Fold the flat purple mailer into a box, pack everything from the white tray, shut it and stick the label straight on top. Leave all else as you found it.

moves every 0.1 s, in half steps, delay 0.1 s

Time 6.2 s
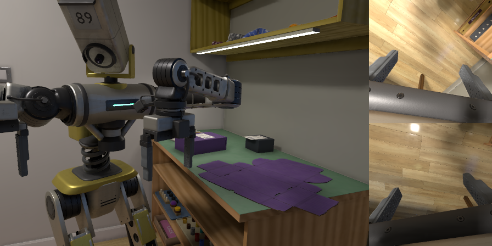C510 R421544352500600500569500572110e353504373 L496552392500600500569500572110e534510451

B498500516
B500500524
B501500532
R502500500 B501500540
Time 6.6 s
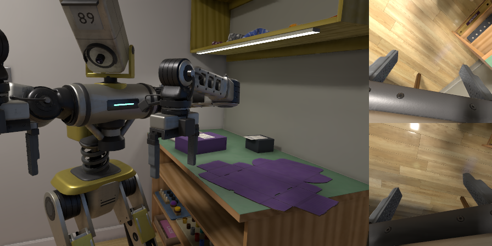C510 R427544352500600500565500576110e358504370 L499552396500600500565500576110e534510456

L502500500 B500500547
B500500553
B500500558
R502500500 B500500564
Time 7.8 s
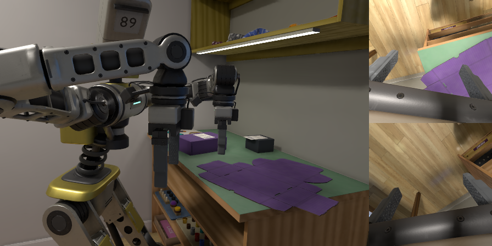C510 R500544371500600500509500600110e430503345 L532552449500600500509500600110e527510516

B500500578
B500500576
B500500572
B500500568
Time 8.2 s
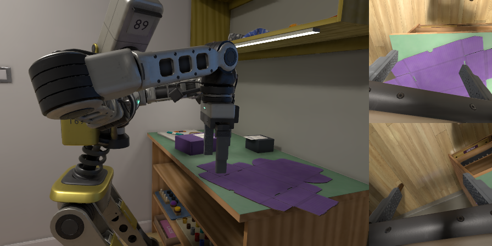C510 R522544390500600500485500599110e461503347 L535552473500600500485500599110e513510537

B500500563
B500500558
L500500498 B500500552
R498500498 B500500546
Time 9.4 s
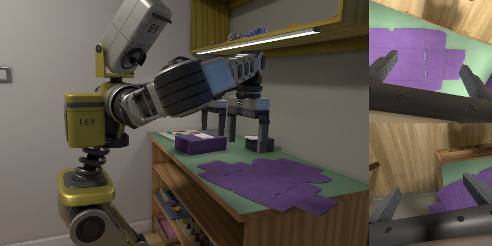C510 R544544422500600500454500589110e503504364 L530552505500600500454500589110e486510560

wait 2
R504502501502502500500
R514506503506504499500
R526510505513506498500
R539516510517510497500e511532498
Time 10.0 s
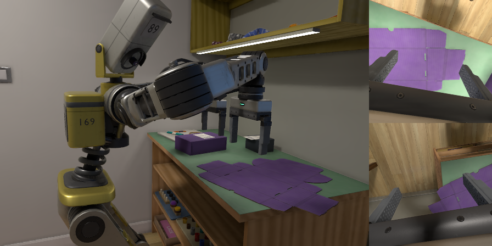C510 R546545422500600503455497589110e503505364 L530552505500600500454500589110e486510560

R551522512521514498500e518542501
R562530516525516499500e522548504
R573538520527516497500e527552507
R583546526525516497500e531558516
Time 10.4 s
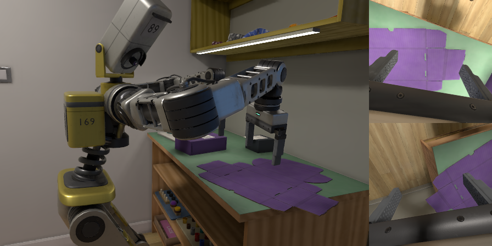C510 R558550425503598520465482592110e507514364 L530552505500600500454500589110e486510560

R587552533523516496500e538558524 Le498498500
R592562540521516496500e544556533
R594564549518514493500e549552542
R592570559514512492500e553542551
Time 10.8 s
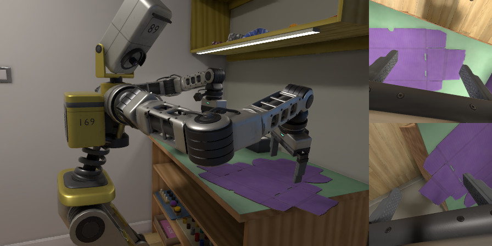C510 R578563433508593537476466591110e516527370 L530552505500600500454500589110e486510560

R593568567508510491500e556532560
R590562571502508488500e558524568
R586554572497504485500e555512572
R582542571492500480500e553502575
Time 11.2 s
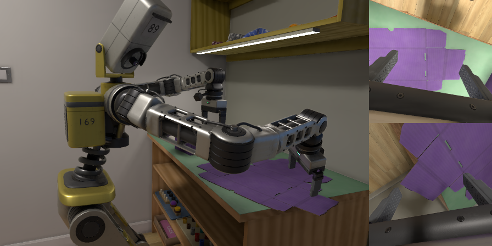C510 R598577448516590540479463591110e528535383 L530552505500600500454500589110e486510560

R579528566487498475500e547492574
R576514560485498475500e539484573
R572498551483496472500e535478570
R567486544483496472500e527474562
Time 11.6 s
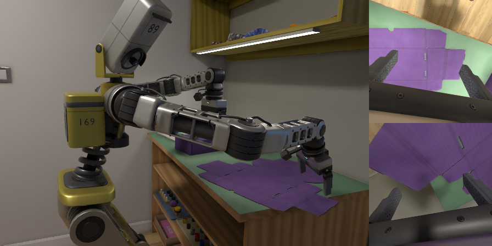C510 R615583462531590531472477593110e539533400 L530552505500600500454500589110e486510560

R561478534483496472500e522472555
R552472526485496475500e516474546
R543472521488496479500e509478536
R531476516491498484500e508484530
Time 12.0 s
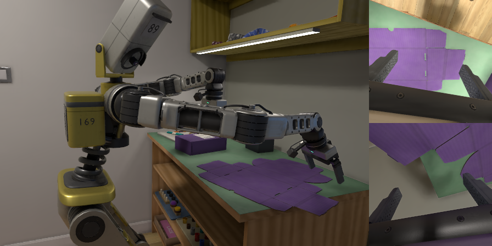C510 R627578469547585522466495594110e544528413 L530552505500600500454500589110e486510560

R518484510496498491500e505492517
R507492503499500496500e503496507
hold
hold
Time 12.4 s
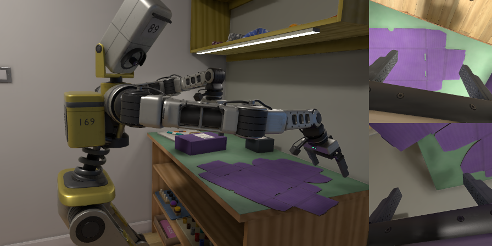C510 R631575471552583519465500594110e545525417 L530552505500600500454500589110e486510560

hold
R500504500500500500460 L511512518500498498460
R500506500500500500460 L523526539503494496460
R500510500500500500460 L537540562505492495460
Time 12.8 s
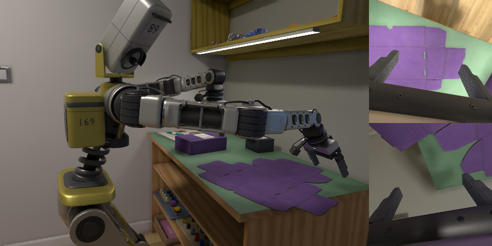C510 R631575471552583520465500594092e545525417 L532554507501600501453500588092e486510561

R500512500500500500460 L550552579506490491460
R500516500500500500460 L554558590506488491460
R500518500500500500463 L555558592506488491462
R500518500 L555560592506488489500
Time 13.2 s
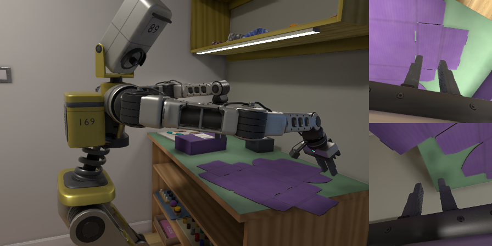C510 R631578471553583520465500594012e544526418 L542565525506600505446499584013e483516567

R500518500 L555560592506488489500
R500516500 L553558592506488489500e499520506
R500514500 L550554587506488491500
R500510500 L542542569506492491500
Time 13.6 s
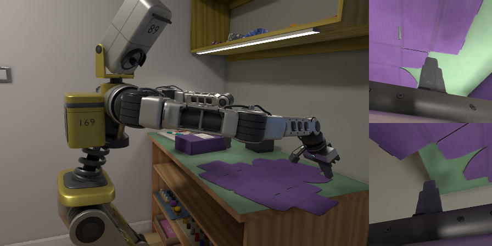C510 R631582471553583519465500594000e544528418 L554579546513599511438500578000e482522570

R500506500 L528530544505494493500
L514514521
hold
hold
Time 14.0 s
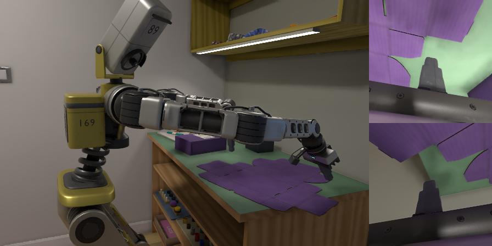C510 R631583471553583519465500594000e544529418 L559584555516598514435500576000e482526569

hold
hold
hold
R496520501 L500520500
R493542503 L498542500
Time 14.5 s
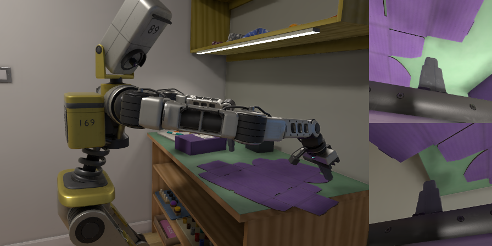C510 R631583471553583520465500594000e544529418 L560584554516598514435500576000e482526569

R491556504 L496556497
R491556504 L498554498
R493546503 L498546498
R496532501 L498534498
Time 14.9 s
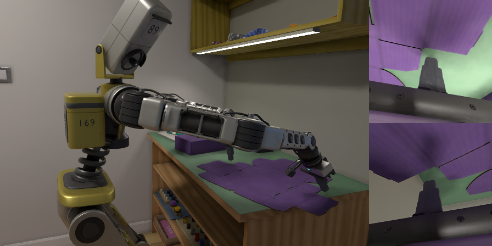C510 R629595472552583519465500594000e544534419 L559596554516598514435500576000e482531568

R498518500 L498516500
L500506500
hold
hold
R486504497497498504500 L497502493
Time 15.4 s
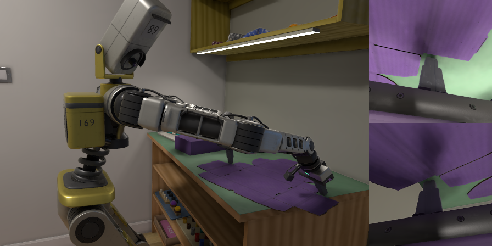C510 R629598472553583520465500594000e544536419 L559599554516598514435500576000e482533567

R468500496497496507500 L494500489
R452502497495496513500 L489500496498506500500
R445502498493494517500 L482498511498510500500e487492524
R443502499490494518500 L478498520500512502500
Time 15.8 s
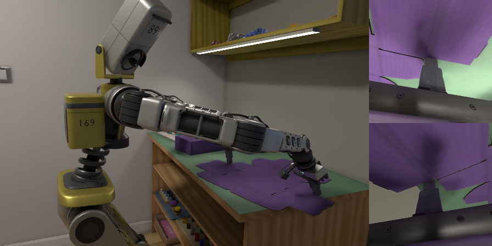C510 R621598471547586518463500593000e543534415 L557599553517598513437500578000e481534569

R444502497492494519500 L477500522500512500500
R444502495492494519500 L477500522500512500500
R444502495492494519500 L477500522500514500500
R445502498492494519500 L478500520500514500500
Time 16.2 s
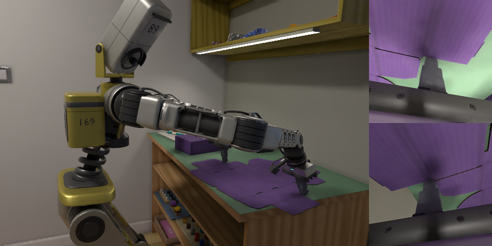C510 R609598471534593514459501591000e543532411 L552598558517598512445500583000e476532575

R445502498492494519500 L478500520500512500500
R449502498493494517500 L482500517500510500500
R460498498493494513500 L487498514500508500500
R477480504496498509500 L494492509
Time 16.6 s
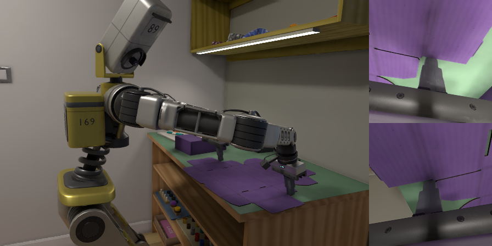C510 R597598470521597510454500589000e542531409 L548598562519598510453500588000e471532581

R487464514497500507540 L501486506500500502500
R463472544496500511540 L505480505499500504500
R431492572490500518540 L507480505498500508500
R414500587488500522540 L509488508495500513500
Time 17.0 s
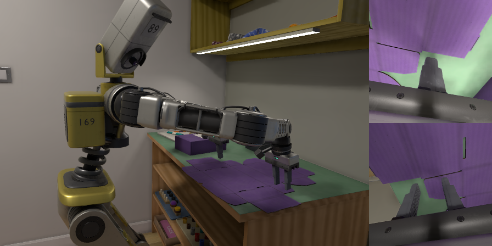C510 R590593477512599507454500589050e543529412 L548595564517598509454499589000e471531582

R414502587488500522540 L513498509495500517500
R417502582490500520531 L513504509494500519500
R427506571492500519500e501498569 L509506506495500517500
R452520546493500513500e498504553 L506510503496500511500
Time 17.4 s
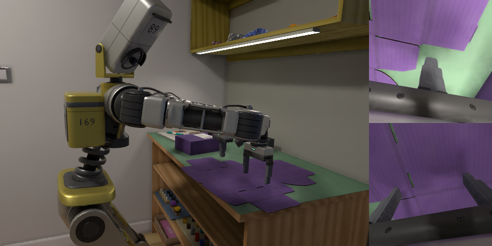C510 R571594495496600498454500589110e545529429 L550595565503600505454497589000e477530575

R480534521e497516528 L504514503497500507500
R495536505e497518507 L501514504
R500528500e498514502 L499514504
R500524498
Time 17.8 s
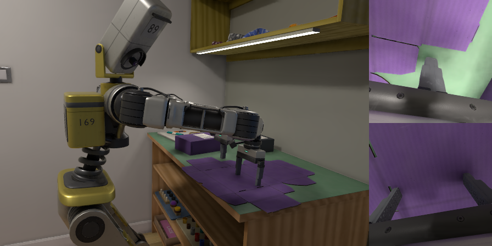C510 R566598500493600496454500589110e545531436 L551597566499600503454497589000e480532570

hold
hold
R499524496
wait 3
L504504501
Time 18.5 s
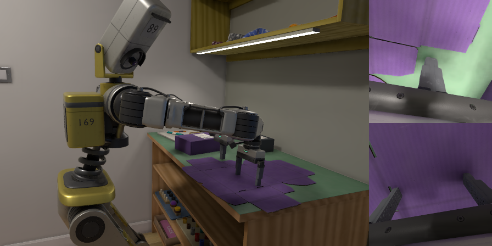C510 R566598500493600497454500589110e545531436 L550598566499600503454497589000e480532570

hold
L504504501
hold
hold
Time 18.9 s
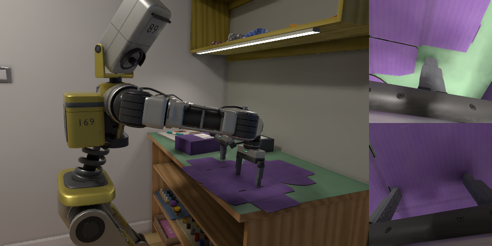C510 R566598500493600497454500589110e545531436 L551598566499600503454497589000e481533570

L508506491
L513510484
L514508480
L512504482
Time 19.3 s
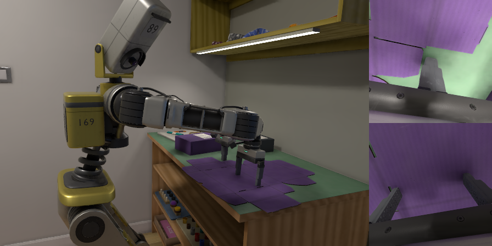C510 R566598500493600497454500589110e545531436 L552599564499600503454497589000e482533567

L509504487
hold
L505494493497502495500
L506484491494502491500
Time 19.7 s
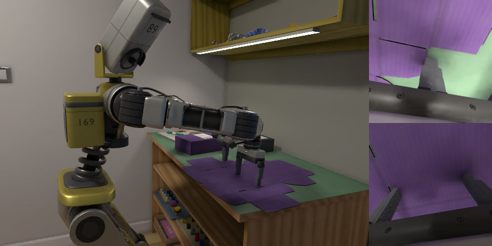C510 R566598500493600497454500589110e545531436 L553599563499600504454496589000e483533565

L508474489490500488500e482484531
L509468485487500483500
L510464482484500479500
L513462476482500478500
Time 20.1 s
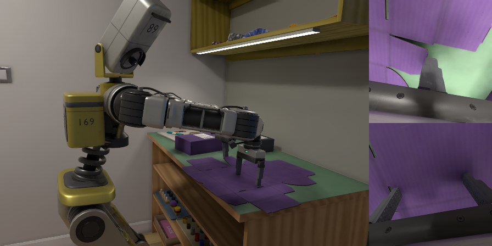C510 R567598500493600497454500589110e545531436 L554593562510599497454507589000e479531572

L516466469478498477500
L520474461478498477500
L524486452479500482500
L528494448482500488500
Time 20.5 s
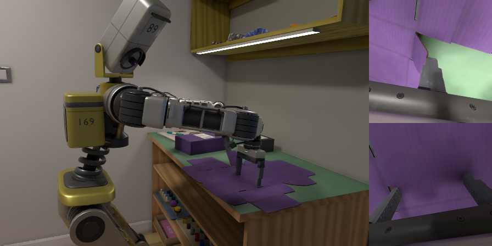C510 R567598500494600497454500589110e545531436 L557585555526595483456527586000e473531579

L528500448485500493500
L528504450487500493500
L528514452487500493500e518508479
L527524456491500496500e517512475
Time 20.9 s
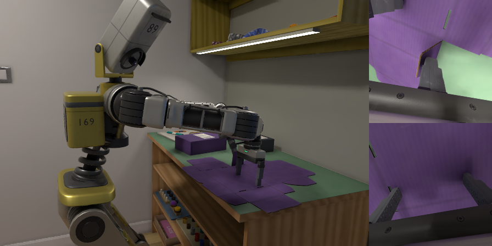C510 R567598500494600497454500589110e545531436 L563585543532591472458540582000e475534576

L523532464500500500500e521516467
L518540469507500503500e526510462
L512542478511500506500
L509540487511498506500
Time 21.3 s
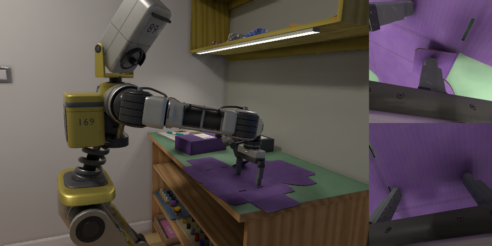C510 R567598500493600497454500589110e545531436 L567592535531591474458538582000e480536569

L505530495507498505500
L502520498506500503500
L502514498
L502510500
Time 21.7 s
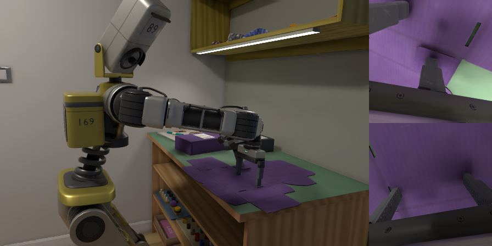C510 R567598500494600497454500589110e545531436 L568596534529593479456533584000e483537564

L498490508492500498500
L492464519487500495500
L482436541489500494500
L470426551
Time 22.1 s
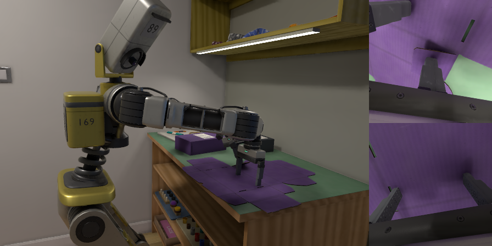C510 R567598500493600497454500589110e545531436 L566591537531591474457538582000e481537568

L444436534514500501500e458454561
L421452507532498504500
L407478474536496503500
L405502445535494499500
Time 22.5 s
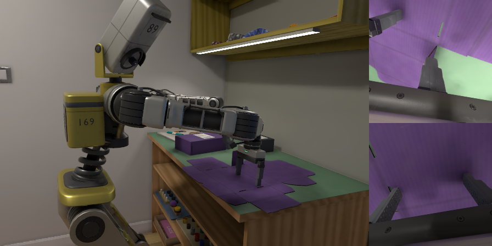C510 R567598500494600497454500589110e545531436 L552578542532594487456526586000e472528581

L413520424529496496500
L424530410522498494500e522496480
L429538405516498493500
L429538405516498491500
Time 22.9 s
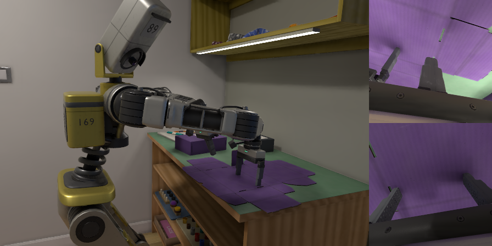C510 R567598500493600497454500589110e545531436 L533582524536593507455511589000e472524581

L429536405516500493500
L431536405516500493500e558520411
L439544415514498492500
L453552428511498494500
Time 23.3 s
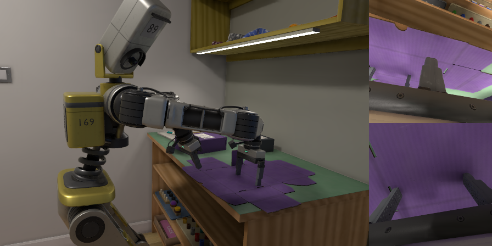C510 R567598500494600497454500589110e545531436 L517590503543588519455503589000e483529566

L476556455507500497500
L500556482
L507538497
L504516501
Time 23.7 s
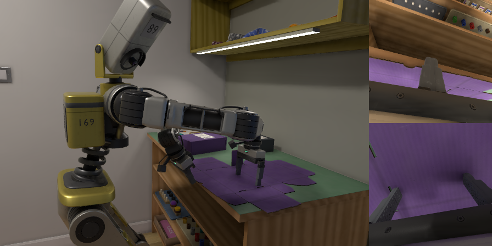C510 R567598500494600497454500589110e545531436 L513602495545587523454500589000e488537553

L502504500500500500500
hold
hold
L509502504
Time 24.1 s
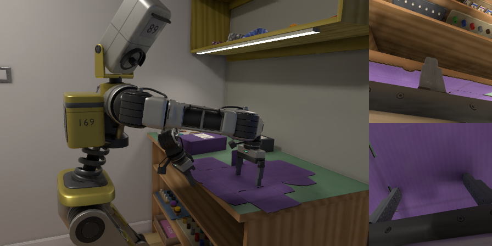C510 R567598500494600497454500589110e545531436 L513602495545586523454500589000e488538552

L517500509
L515500507
L507500503
L506492503
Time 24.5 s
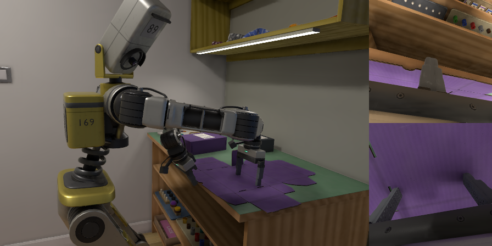C510 R567598500494600497454500589110e545531436 L515602496544587523454500589000e488538553

L507480503
L511468504e503476505
L515460507e503470507
L522458510e502468511
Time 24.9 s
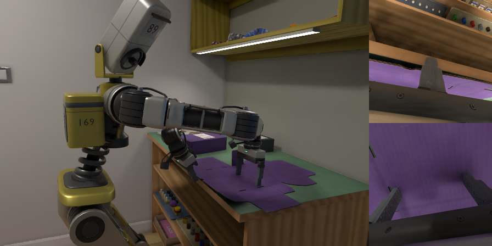C510 R567598500494600497454500589110e545531436 L515597496544587523455500589000e488535554

L532458514e499472514
L543460519503500493500
L548466524507500485500
L550474524507500483500
